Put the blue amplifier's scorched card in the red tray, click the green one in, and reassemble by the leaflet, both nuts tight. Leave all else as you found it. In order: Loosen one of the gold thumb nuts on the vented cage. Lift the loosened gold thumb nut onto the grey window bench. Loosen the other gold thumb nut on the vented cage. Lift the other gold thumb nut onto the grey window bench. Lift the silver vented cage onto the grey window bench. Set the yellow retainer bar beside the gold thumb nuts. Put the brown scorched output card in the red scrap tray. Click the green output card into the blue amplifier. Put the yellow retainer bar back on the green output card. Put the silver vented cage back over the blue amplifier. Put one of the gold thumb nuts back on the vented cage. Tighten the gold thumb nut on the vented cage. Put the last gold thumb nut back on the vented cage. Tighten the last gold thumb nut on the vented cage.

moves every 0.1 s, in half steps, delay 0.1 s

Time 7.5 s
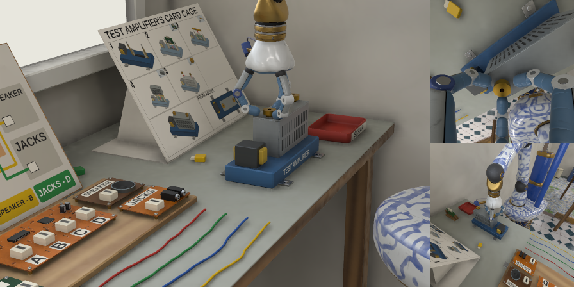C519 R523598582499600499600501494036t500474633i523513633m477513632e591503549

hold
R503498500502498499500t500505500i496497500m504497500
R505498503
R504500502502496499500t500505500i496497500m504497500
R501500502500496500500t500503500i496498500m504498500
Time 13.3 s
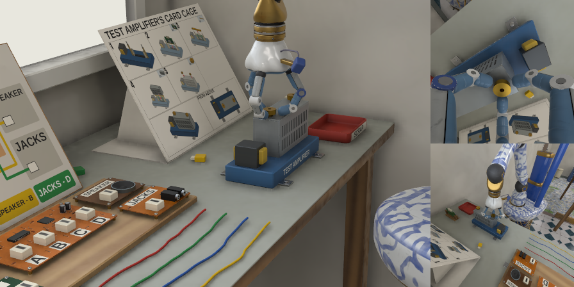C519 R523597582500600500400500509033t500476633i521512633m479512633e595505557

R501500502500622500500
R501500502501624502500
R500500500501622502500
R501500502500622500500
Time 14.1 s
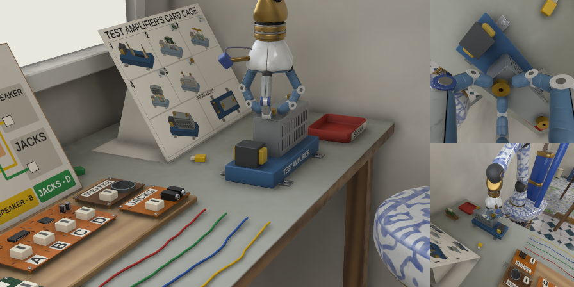C519 R523597582500600500530500595033t500476633i521512633m479512633e592504552

R503500500500624500500
R500500497501624502500
R500500497501624502500
R500500500500616500500
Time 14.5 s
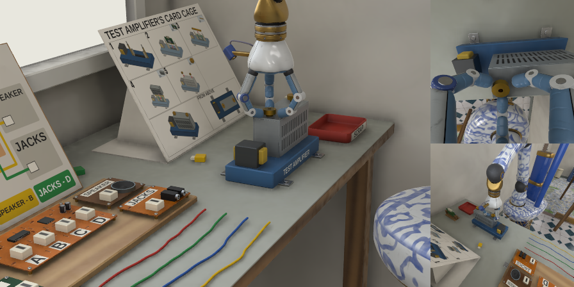C519 R524598582500600500593500536033t500476633i521512633m479512633e591503549

R500498500500574500500
R500500500500528500500
R502500499
R500500500
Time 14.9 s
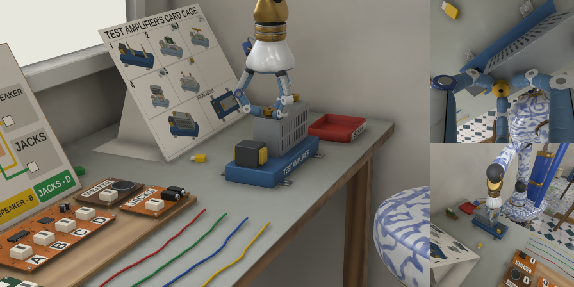C519 R524597582500600500600500493033t500476633i521512633m479512633e591503548

R500498500500498500500t500502500i497499500m503498500
R503500500500496500500t500505500i495497500m505497500
R504500499500496500500
R503500500500496500500t500504500i495497500m505497500
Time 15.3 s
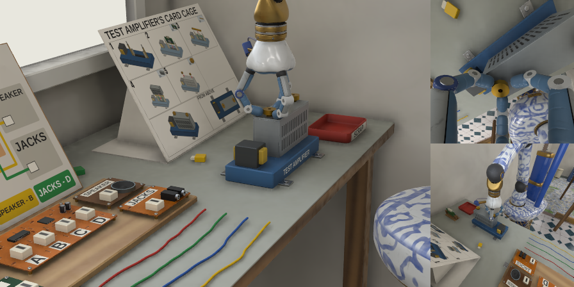C519 R524598582500600500600500494027t500478633i518511633m482511633e591503548

R502500499500494500500t500499500i495497500m505497500
R502500499500494500500t500499499i495497500m501499500
R503500500500494500500t500501499i499500499m501499499
R501500502500490500500t500506497i496498496m505497496
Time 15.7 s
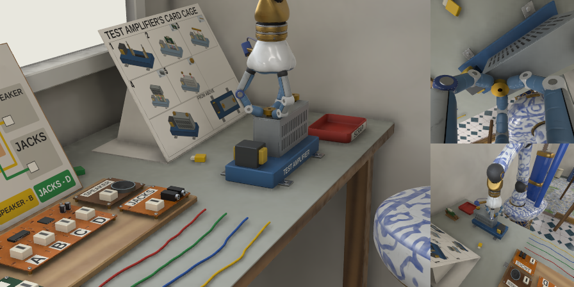C519 R524597582500600500600500497023t500477633i515508634m484509634e591503548

R500500500500478500500t500509496i493496494m509495494
R501500502500440500500t500509495i491495494m511494493
R500498503500400500500t500509495i490494494m512494493e506500513
R500498503500380500500m511494493
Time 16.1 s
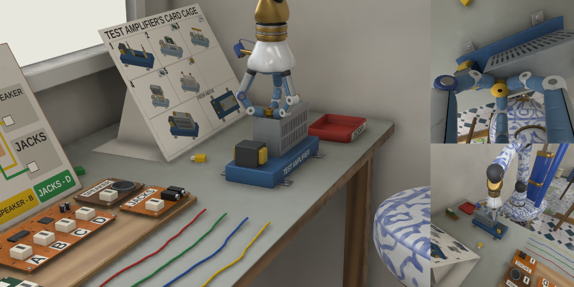C519 R524598582500600500598500518020t500479633i514507632m485508633e591503549

R500498503500374500500
R500498503500374500500
R498498501500374500500
R498498501502376499500
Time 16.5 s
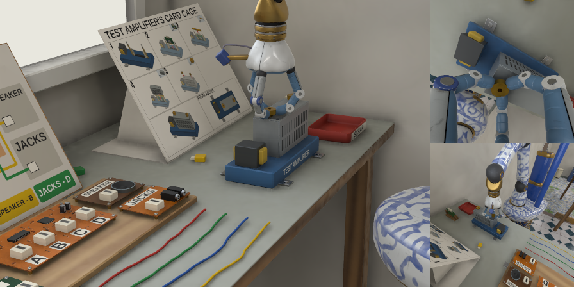C519 R523598582500600500538500592020t500479633i514507632m486508632e592503551

R498498501502378499500
R498498501499376498500
R498498501499376498500
R498498501500376500500e507504518
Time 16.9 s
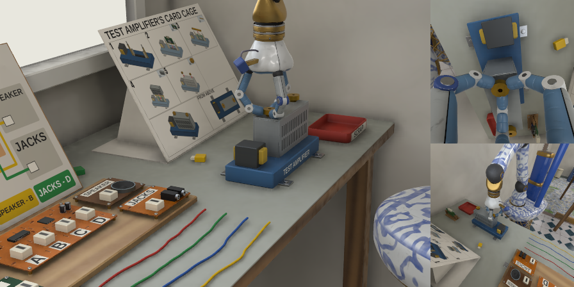C519 R523598582500600500452500588020t500479633i514507632m486508632e593504553

R499498498500378500500
R499498498500376500500
R499498498500376500500
R500498500500376500500
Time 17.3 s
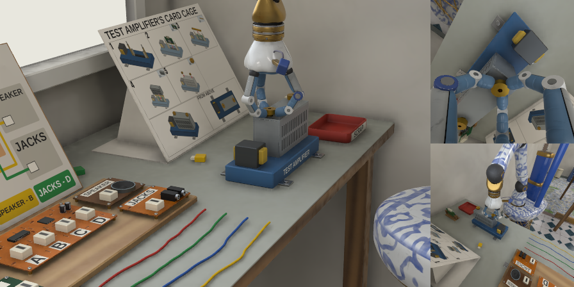C519 R523598582500600500402500518020t500479633i514507632m486508633e594505556

R500498500502376499500
R502498499502376499500i489496493m509493493e511504522
R502498499500376500500
R502498499499376498500
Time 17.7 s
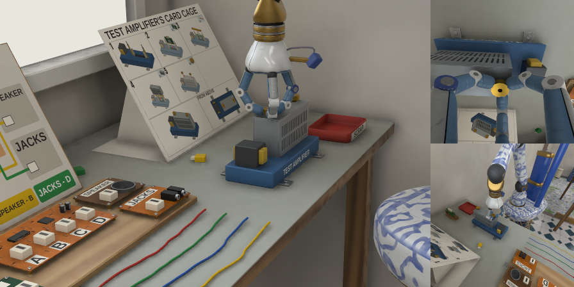C519 R523597581500600500418500443020t500479633i514507632m486508633e596505559

R502498499502376499500
R502498499500378500500
R502498499500376500500
R501498502499376498500
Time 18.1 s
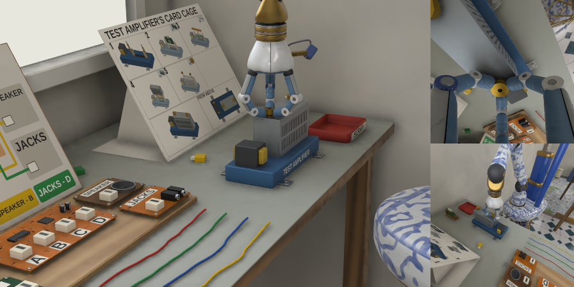C519 R524597581500600500504500400020t500479633i514508632m485508633e598506564

R503498500502376499500e515518545
R501498502500378500500
R501498502500386500500
R500498500500426500500
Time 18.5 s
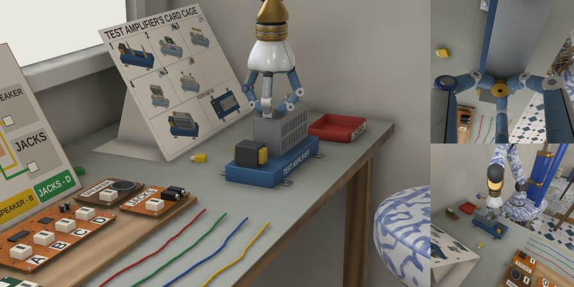C519 R524597581500600500580500440020t500479633i513508632m485508633e601510573

R502498499500472500500
R500498497
R500498497500500500500
Rt500506497i493496495m508495495
R499498498500502500500t500502499i497498499m503498499
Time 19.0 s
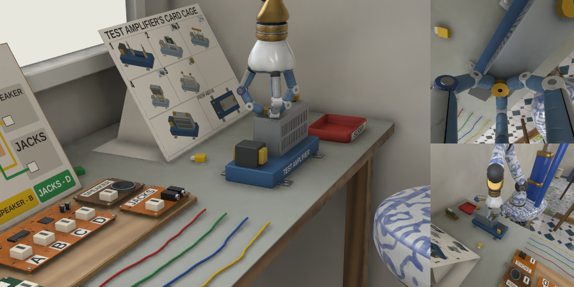C519 R524597582500600500592500460020t500479633i514508632m485508633e603512577

R497498500500506500500t500499500i500501500m499500500
R497498500500516500500t500499500i501501500m499500500
R497500500500532500500t500498499i501501499m498500499
R499500498500568500500t500497499i501501499m498501499
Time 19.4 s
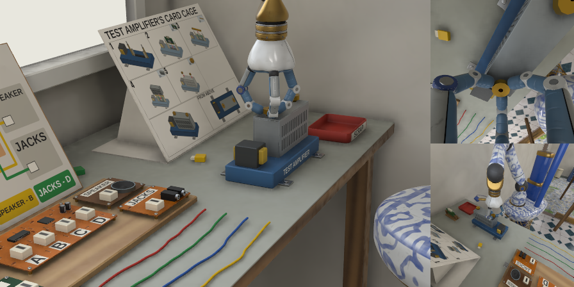C519 R524597582500600500590500455023t500478633i515509633m483509633e602512577

R499500498500602500500t500495500i505503499m495503499
R499500498500618500500t500498500i506504499m495504499
R498498501500622500500i505503500m497503500
R498498501500624500500t500501500
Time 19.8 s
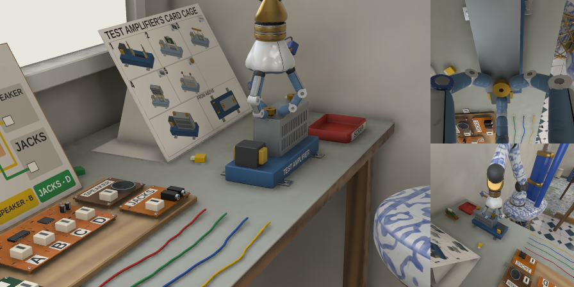C519 R523597581500600500535500406033t500474633i520512632m479512632e600508569

R500498500500622500500t500501500i500500501
R500500500501624502500
R498500501501624502500
R498500501500624500500
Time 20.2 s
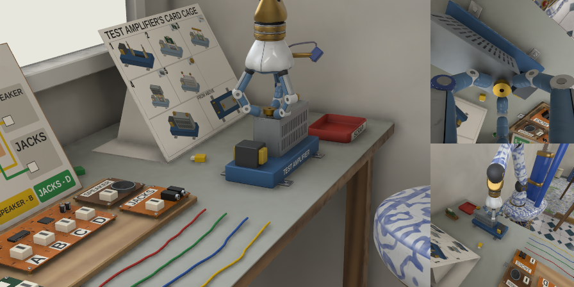C519 R523597581500600500448500415034t500475633i521512633m479513632e597505562

R500500503498622501500
R501498502498622501500
R500498500500622500500
R498500501500622500500
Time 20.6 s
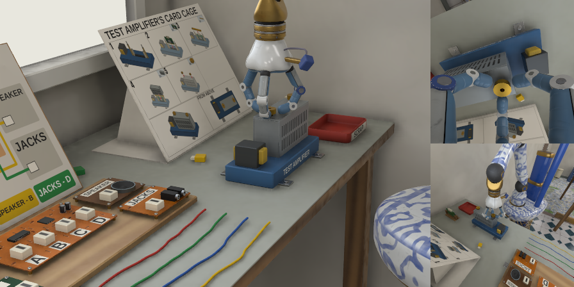C519 R523597582500600500401500487034t500475633i521512633m479513632e595504557

R500500503501622502500
R501498502501624502500e498498491
R501500502500622500500
R501500502498624501500
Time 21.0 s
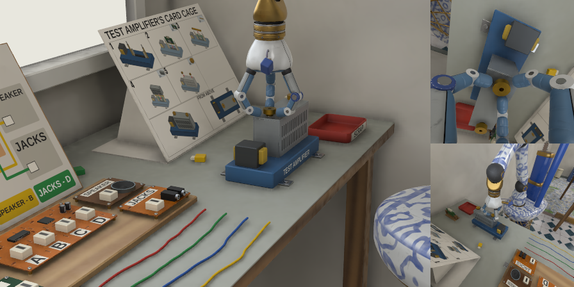C519 R523597582500600500427500569034t500475633i521512633m479513632e594504554

R500500500500624503500
R502498499501622502500
R503500500500622500500
R503500500500624500500
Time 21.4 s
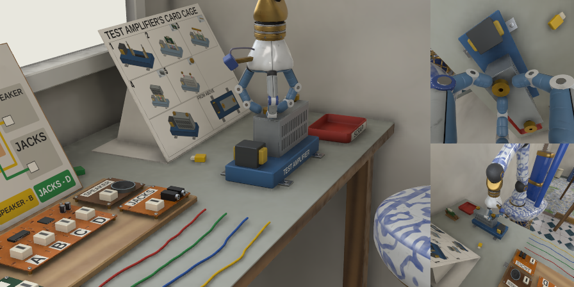C519 R523597582500600500508500600034t500475633i521512633m479513632e593504552

R502500499500624500500
R502498499501622502500
R500500500501624502500
R502500499500622500500
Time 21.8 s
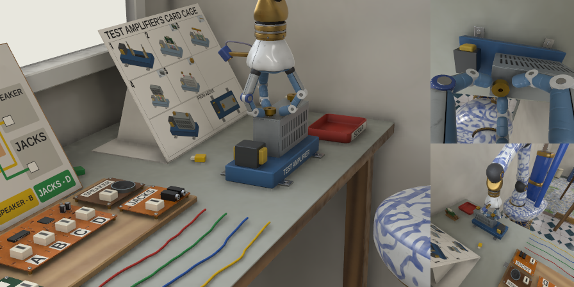C519 R524597582500600500583500556034t500475633i521512633m479513632e592503550

R499500498498614501500
R499498498500572500500
R500500500500530500500
hold
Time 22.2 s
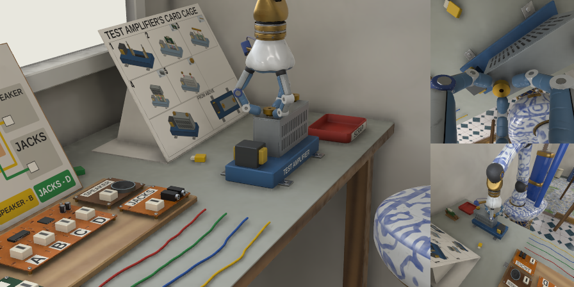C519 R523597582500600500600500493034t500475633i521512633m479513632e591503549

hold
R503498500500496500500t500503500i497498500m502499500
R504498499t500505500i495497500m504497500
R504500499500494500500
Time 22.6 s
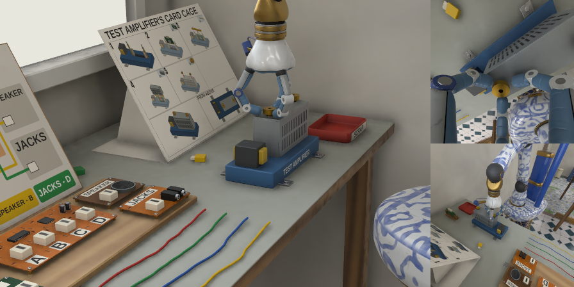C519 R524597582500600500600500494031t500477633i520512633m479512632e591503548

R502500499500494500500t500504500i495497500m504497500
R500500500500494500500t500498500i495497500m504498500
R502500499500494500500i495497500m504498500
R503500500500490500500i495497499m504498500
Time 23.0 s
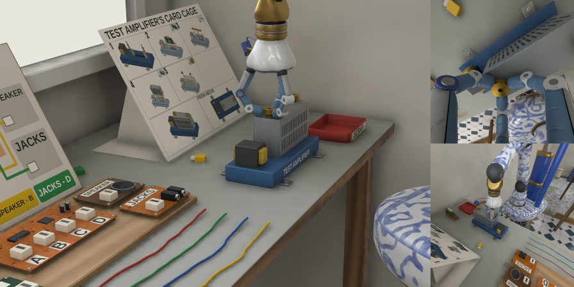C519 R524597582500600500600500497023t500479633i515509633m483509633e591503548

R500500500500478500500t500504498i496498497m503498498
R498500501500440500500t500507497i494497495m506497496
R498498501500402500500t500508496i494496494m506497494
R498498501500380500500t500507497i494495495m507496495e506502513
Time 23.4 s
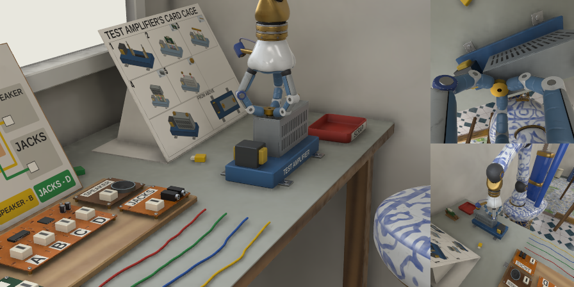C519 R524597582500600500596500528019t500479632i512508632m485508632e591503549

R498498501502376499500i493494494m507496495
R498498501502376499500t500507496i491493493m508495494
R498498501500378500500t500508496
R498498501499378498500
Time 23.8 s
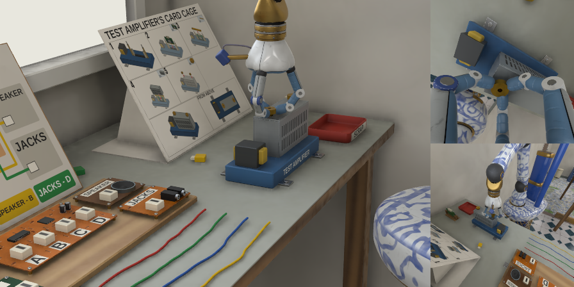C519 R523597582500600500538500592019t500479632i513508632m486509631e592503551

R500498500499378498500
R500498500500378500500
R500496500500378500500
R500496500500376500500e509502516
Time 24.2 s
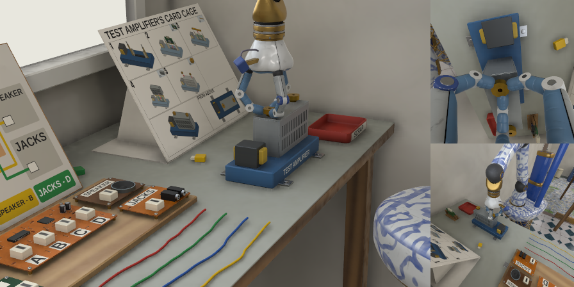C519 R523597582500600500463500593018t500480632i513508632m487509631e593504553

R502498499500376500500
R502498499500376500500
R502498499502376499500
R502496499502378499500
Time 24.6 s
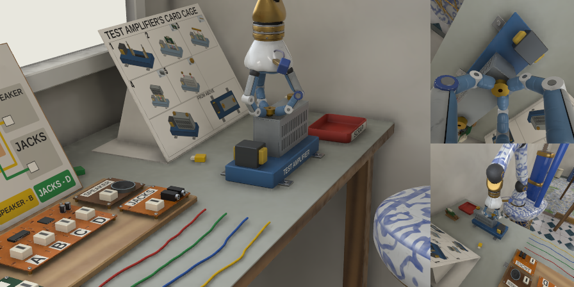C519 R523597582500600500402500518018t500480632i513509632m487509631e594504556

R502496499500376500500
R503498500500376500500
R503498500500376500500e512506524
R503498500502374499500
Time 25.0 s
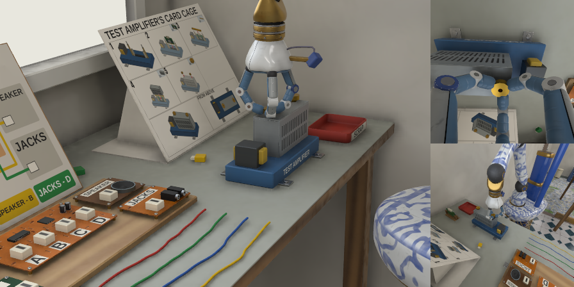C519 R523597581500600500417500444018t500480632i513509632m487509631e595505558

R503498500500376500500
R503498500499378498500
R503498500499376498500
R503498500500376500500
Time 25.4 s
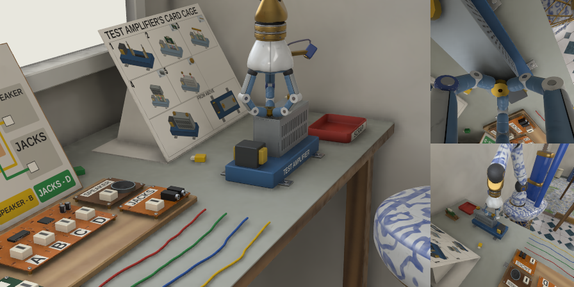C519 R523597581500600500493500400018t500480632i512509632m486509631e598506564

R503498503500376500500e518516540
R501498502500376500500
R501498502500386500500
R501498502500428500500
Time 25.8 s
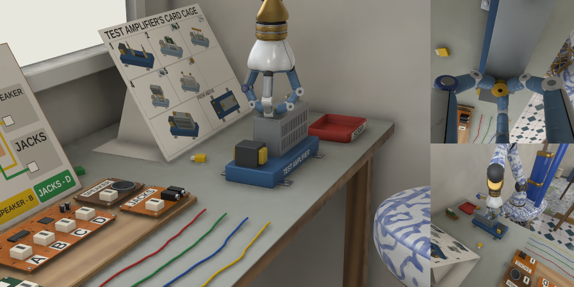C519 R524597581500600500580500440018t500480632i512509632m486509631e601510572

hold
R500498500500496500500
Rt500507495i492492493
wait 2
R499498498500502500500t500504498i496496497m504497497
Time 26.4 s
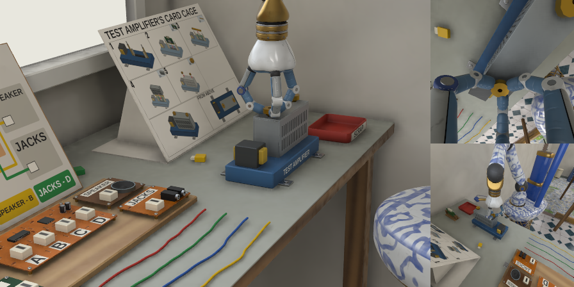C519 R524597582500600500591500459018t500480632i512508632m486509631e602511575

R497496500500504500500t500500501i499500500m501500500
R497496500500514500500t500499500i501501500m499500500
R499498498500530500500t500498500m498500500
R499500498500566500500t500498499i501500499m498500499
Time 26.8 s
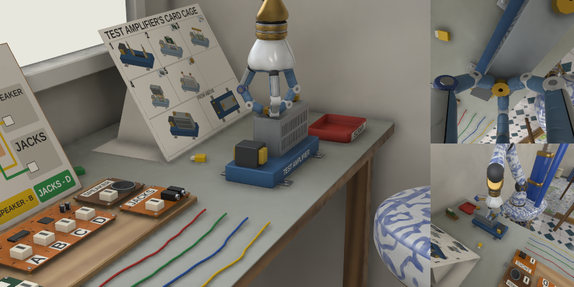C519 R524597581500600500588500453022t500479633i514510633m485510632e602511575

R500500500500602500500t500497499i502501499m497501499
R499498498500620500500t500496500i507504500m495502500
R499498498500622500500t500498501i508504500m494502501
R498500501501624502500t500500501i506502500m496501501
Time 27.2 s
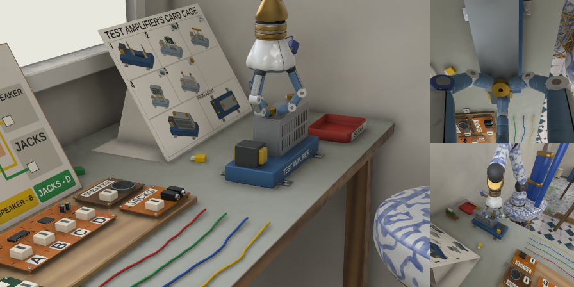C519 R524597581500600500534500406030t500475632i518512632m481511632e600508568

R498500501500622500500i502500500
R500498500500624500500
R498498501500622500500
R498500501501622502500
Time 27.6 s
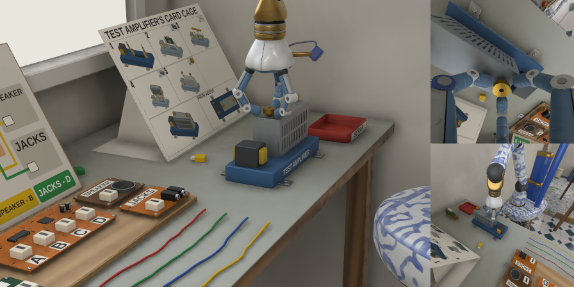C519 R523597581500600500458500409034t500475633i522513632m479512632e597505561

R498500501501624502500
R500500500498624501500e495496488
R501500502498622501500
R500500503500622500500
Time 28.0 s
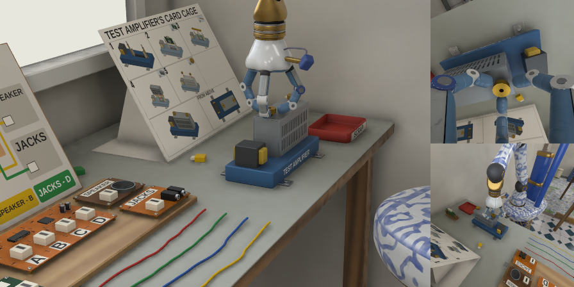C519 R523597581500600500403500476033t500476633i521513632m479512632e595504557

R500498500500624500500
R501498502501626502500
R501500502501624502500
R501500502500622500500
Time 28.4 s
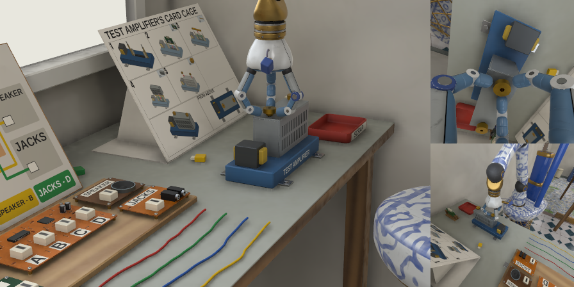C519 R523597582500600500428500569033t500476633i521513632m479512632e594504554

R501500502498624501500
R500498500501622502500
R502498499501622502500
R502500499501622502500
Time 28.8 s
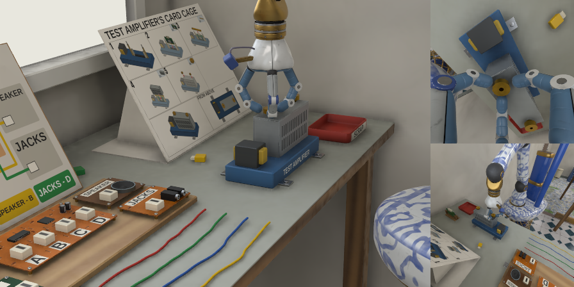C519 R523597582500600500508500600033t500476633i521513632m479512632e592503552

R503500500500624500500
R500500500498624501500
R500500500500622503500
R502500499501624502500
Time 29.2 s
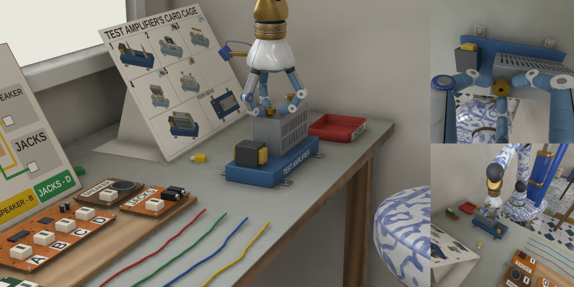C519 R524597582500600500583500556033t500476633i521513632m479512632e592503550

R502500499500616500500e499500498
R500498500500574500500
R500498500500530500500
hold
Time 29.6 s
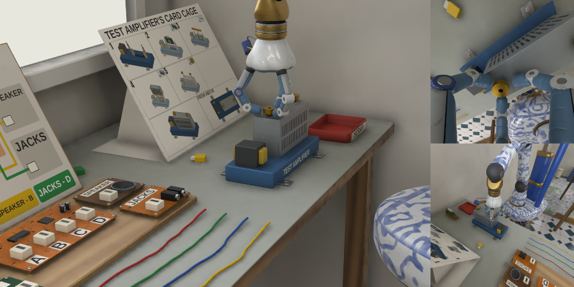C519 R524597582500600500600500493033t500476633i521513632m479512632e592503549

hold
R503500500500498500500t500503500i498499500m502499500
R503500500500496500500t500505500i496498500m504498500
R503500500500494500500t500505500m504498500
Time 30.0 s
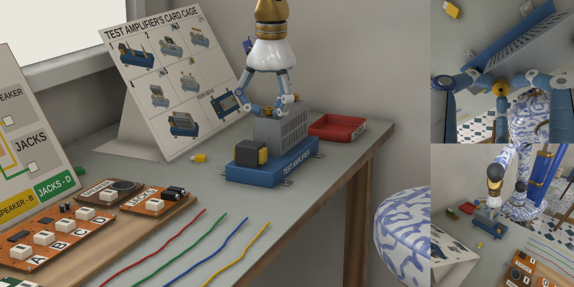C519 R524597582500600500600500493031t500477633i521512632m479512632e592503549

R501500502500494500500t500499500i496497500m504498500
Ri496497500m504498500
R503500500500494500500i496497500m504498500
R502500499500488500500i496498500m500501500
